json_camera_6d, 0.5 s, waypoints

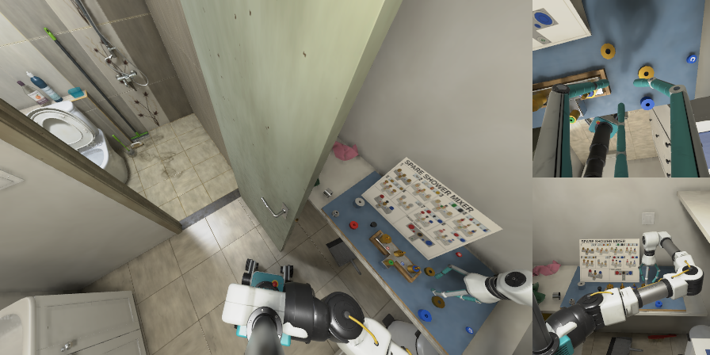R 717 448 729, 1 51 86, -15 85 -50, 54, tips 0 -33 199, 29 17 200, -29 17 200. Base. Camera 1832, -1 -51 -86
{"arm": {"position": [0.717, 0.448, 0.729], "rotation": [0.988, 0.129, -0.083, -0.154, 0.852, -0.500], "gripper": 0.054, "thumb": [0.000, -0.033, 0.199], "index": [0.029, 0.017, 0.200], "middle": [-0.029, 0.017, 0.200]}, "base": [0.000, 0.000, 0.000]}

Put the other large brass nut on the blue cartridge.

{"arm": {"position": [0.757, 0.529, 0.746], "rotation": [0.859, -0.446, 0.253, 0.512, 0.734, -0.445], "gripper": 0.055, "thumb": [0.000, -0.034, 0.199], "index": [0.029, 0.017, 0.200], "middle": [-0.029, 0.017, 0.200]}, "base": [0.000, 0.000, 0.000]}
